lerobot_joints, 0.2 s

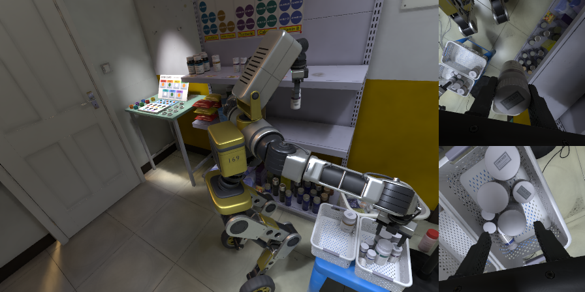R joints 76 49 -120 70 95 -49 -1, 460 -372 573, 0 0 -100, 39 -92 0, 63. L joints 128 38 -87 103 -53 107 -140, 343 135 1072, 0 0 -100, 53 85 0, 43. Torso joints 277. Base. Camera -233 -701 1448, 16 83 -53, 95 -28 -15
{"right_j1.pos": 76.0, "right_j2.pos": 48.6, "right_j3.pos": -120.2, "right_j4.pos": 70.0, "right_j5.pos": 95.3, "right_j6.pos": -48.7, "right_j7.pos": -0.8, "right_grip.pos": 58, "left_j1.pos": 127.9, "left_j2.pos": 37.8, "left_j3.pos": -86.7, "left_j4.pos": 103.4, "left_j5.pos": -53.4, "left_j6.pos": 107.1, "left_j7.pos": -139.5, "left_grip.pos": 39, "t1.pos": 277.3, "forward.pos": 0.0, "left.pos": 0.0, "turn_left.pos": 0.0}

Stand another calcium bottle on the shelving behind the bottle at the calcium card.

{"right_j1.pos": 75.9, "right_j2.pos": 48.5, "right_j3.pos": -120.1, "right_j4.pos": 69.8, "right_j5.pos": 95.4, "right_j6.pos": -48.7, "right_j7.pos": -0.9, "right_grip.pos": 58, "left_j1.pos": 128.0, "left_j2.pos": 37.8, "left_j3.pos": -86.8, "left_j4.pos": 103.4, "left_j5.pos": -53.3, "left_j6.pos": 107.1, "left_j7.pos": -139.4, "left_grip.pos": 29, "t1.pos": 277.3, "forward.pos": 0.0, "left.pos": 0.0, "turn_left.pos": 0.0}
